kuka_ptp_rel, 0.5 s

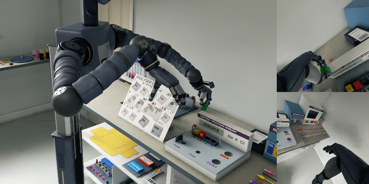R joints 68 61 -46 126 64 -95 53, 486 -255 459, 0 0 -100, 100 0 0, 96, tips 15 -12 123, 21 106 124, 4 106 125, -13 107 122, -28 104 102. L joints 65 44 -82 92 36 -94 111, 578 313 212, 0 1 -100, -48 -88 -1, 17, tips 16 -31 124, 24 -62 125, 6 -63 125, -10 -43 56, -22 -41 51. Torso joints 918. Base. Camera 692 -1200 894, -29 87 -39, 94 33 3

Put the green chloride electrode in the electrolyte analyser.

R: PTP_REL {A1 0.11, A2 -0.15, A3 -0.04, A4 0.09, A5 -0.04, A6 -0.19, A7 0.15}
L: PTP_REL {A1 -1.97, A2 -14.53, A3 -0.44, A4 -14.60, A5 -3.20, A6 1.45, A7 1.37}
L: GRIP(1.8)
L: SET_thumb({thumb_x -2.0, thumb_y -0.4, thumb_z -0.4})
